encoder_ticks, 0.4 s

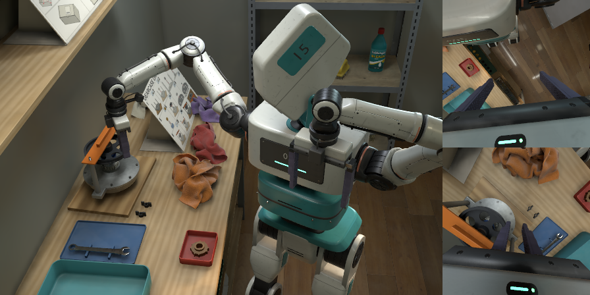R joints 48 128 -61 101 113 -80 12, 191 -626 225, 0 -1 -100, 56 83 -1, 32. L joints 155 37 -103 108 -33 101 -109, 271 139 447, 0 0 -100, 0 100 0, 128. Torso joints 396. Base. Camera 1190 489 1330, -65 -46 -61, -55 84 -4
2593,3509,1359,3203,3332,1138,2184,32,3809,2465,875,3277,1672,3192,805,128,396,0,0,2048

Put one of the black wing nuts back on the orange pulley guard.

2553,3502,1279,3326,3294,1294,2505,32,3809,2465,875,3277,1672,3192,805,128,396,0,0,2048
